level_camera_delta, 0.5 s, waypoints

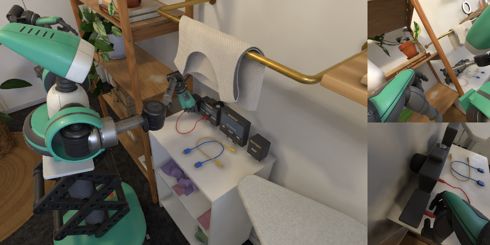R 27 831 1100, 8 89 45, 53 34 -77, 13, tips 17 27 106, 17 67 108, 7 43 74, -10 40 66, -21 39 59. L -537 431 1101, 53 84 -9, -84 51 -20, 63, tips 15 9 124, 15 -96 126, 6 -44 75, -10 -40 67, -21 -39 60. Base. Camera 868, -1 65 76, 100 2 0

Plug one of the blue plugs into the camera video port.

R478461469500500500502t500498500i499501500m500500499r500500500l501500499 L500501500500500500476t500485496i501523482m500500499r500500500l500500500 B500500500
